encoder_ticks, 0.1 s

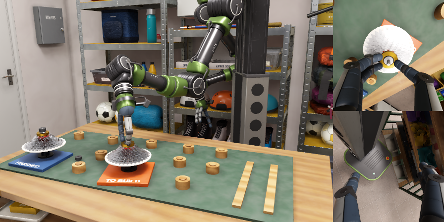R joints 2 -48 121 0 -100 -62, 92 -143 844, -4 56 -82, 63 65 42, 126, tips 0 -75 146, 12 74 147, -12 74 147. L joints 36 28 84 -36 -93 -121, 499 611 1026, 0 0 -100, -24 97 0, 24, tips 0 21 143, 12 -21 145, -12 -20 146. Torso joints 728. Base. Camera 427 1541 1352, -6 -97 -24, -100 7 -2
2072,1504,3430,2045,916,1345,126,0,-75,146,12,74,147,-12,74,147,2463,2367,3005,1634,985,673,24,0,21,143,12,-21,145,-12,-20,146,728,0,0,2048

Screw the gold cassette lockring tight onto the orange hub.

2072,1503,3430,2046,916,1345,126,0,-75,146,12,74,147,-12,74,147,2463,2369,3003,1631,982,680,9,0,7,138,12,-10,142,-12,-9,142,728,0,0,2048
